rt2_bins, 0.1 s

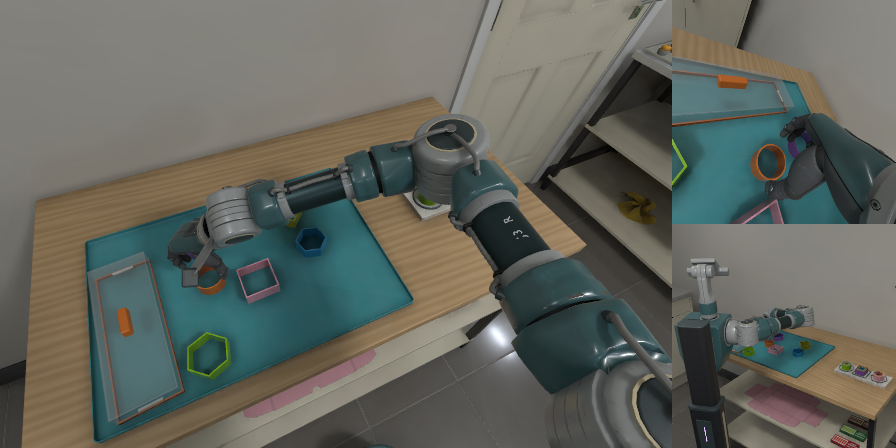R 634 -98 885, 1 0 -100, 94 35 0, 70, tips 15 4 124, 24 89 125, 6 89 126, -10 41 66, -21 39 60. Base. Camera 231 10 1493, 36 -47 -80, -77 -64 3

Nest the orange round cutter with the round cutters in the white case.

0 128 128 125 128 128 128 68 128 128 128 128 128 128 128 128 128 128 128 128 128 128 128 128 128 128
